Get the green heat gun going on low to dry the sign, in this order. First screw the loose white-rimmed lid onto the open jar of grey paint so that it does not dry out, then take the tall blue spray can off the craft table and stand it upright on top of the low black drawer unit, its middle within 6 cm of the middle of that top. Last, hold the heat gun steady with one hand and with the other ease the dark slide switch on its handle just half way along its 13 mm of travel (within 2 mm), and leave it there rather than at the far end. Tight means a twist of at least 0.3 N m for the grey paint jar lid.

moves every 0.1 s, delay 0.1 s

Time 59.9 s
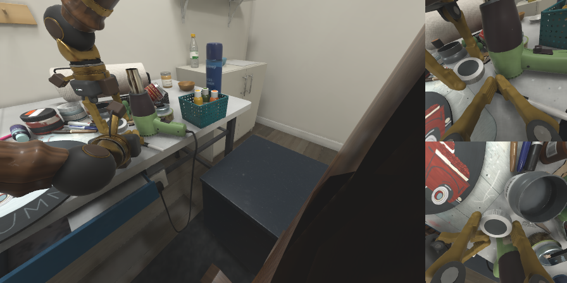C536 R435553338500600501520499598057e503463318 L448560334479533592598502521000e431491234

R494445488502485503500 L498484496
R496446482503483504500 L494473494500500499500
R498452477505481506500e504474493 L483471486504498500505
R500459475506481507500 L473478478507497501500
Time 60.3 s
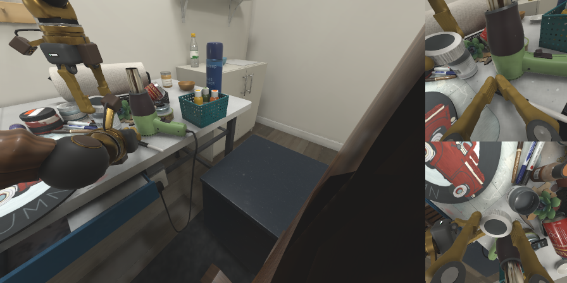C536 R427532338497600502504498600057e501448320 L442552336480536591598500522000e424483236

R500466473507481508500 L465484473509495502500e475500477
R501469472507482509500 L464486471510495503500e476503476
R502470471507482509500 L470488475509496502500
R503470471507482509500 L476491479507497502500
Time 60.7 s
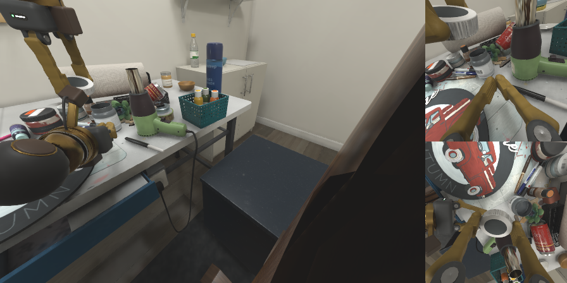C536 R426519329487599508483489598057e507435318 L432546328475528593597500526000e416480229

R502470471507482509500 L486495487505498501500
R502471471506482509500
R502476475505484508500
R502481481504488506500
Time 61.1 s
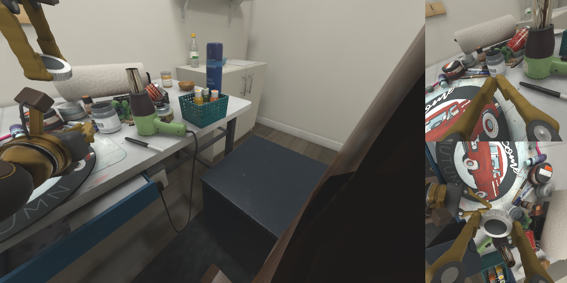C536 R426509320474596512465479591057e513426316 L426543323472521594596500529000e411480224

R502489488503493503500
R501495493
L501500499
hold
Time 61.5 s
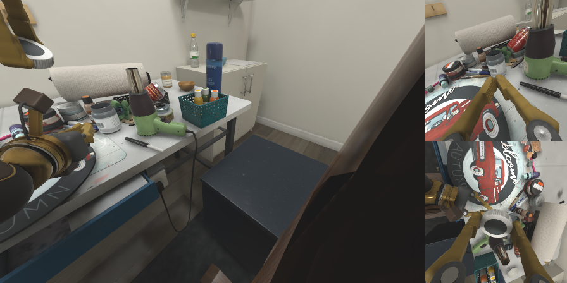C536 R427504315468594513456473586057e516422315 L426543323472521594596499529000e411480224

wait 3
R502500498
hold
hold
R502500498
hold
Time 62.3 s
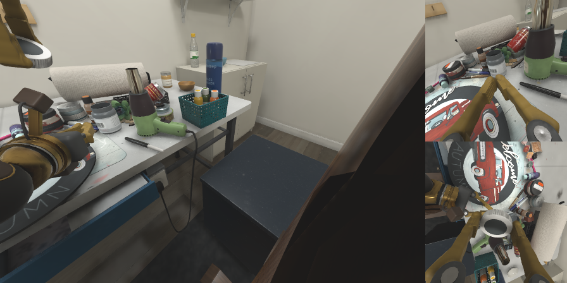C536 R427504315468594513456473586057e516422314 L426543323472521594596499529000e411480224

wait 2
R502500499502495500500 L499503506500500500540
R502500499503491499500 L497506513500500500540
R502501499505485498500 L494509522500500500540
R501501499506481498500 L493511527500500500540
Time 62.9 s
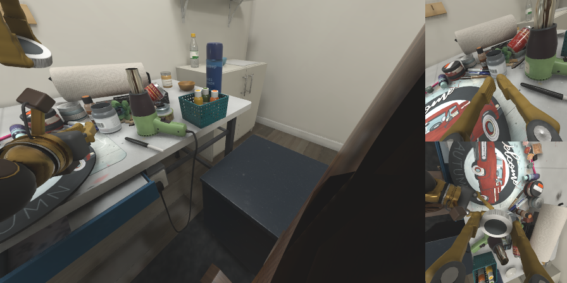C536 R427504315468594513453472584057e517422315 L425544325472521594596499529012e412481225

R501501498507478498500 L491512530500500500540
R501500498507478497500 L492512532500500500539
R502501499508478497500 L492511532
R501500499508478497500 L492510531
